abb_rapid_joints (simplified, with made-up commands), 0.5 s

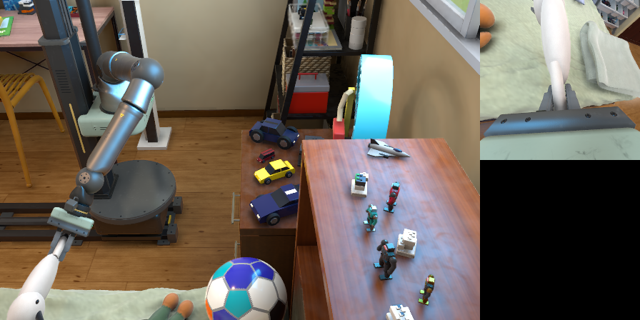R joints 52 69 -51 91 -45 -7 -109, 9 -721 140, -37 -70 -62, -90 9 43, 21. Torso joints 285. Camera 543 -1525 1065, -2 80 -60, 100 0 -3
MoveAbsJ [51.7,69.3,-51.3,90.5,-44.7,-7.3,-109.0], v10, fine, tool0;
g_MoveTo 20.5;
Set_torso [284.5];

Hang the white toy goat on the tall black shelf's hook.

MoveAbsJ [38.0,72.0,-62.5,99.0,-35.7,-18.2,-108.7], v200, fine, tool0;
g_MoveTo 1.5;
